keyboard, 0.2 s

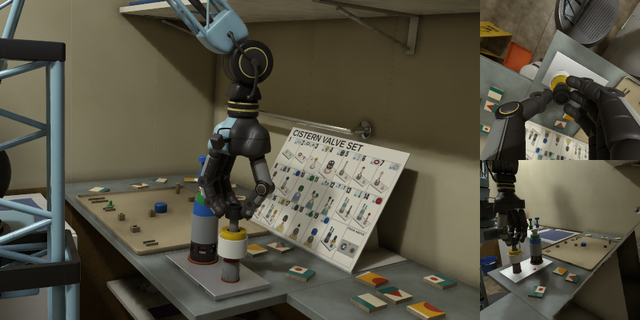R 11 280 960, 0 100 -1, -86 0 52, 31, tips 0 -25 175, 30 19 176, 0 29 178, -30 19 176. Base. Camera 447, 1 19 98, 100 -6 0

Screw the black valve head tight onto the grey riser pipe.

> a1 s1 e18 x15
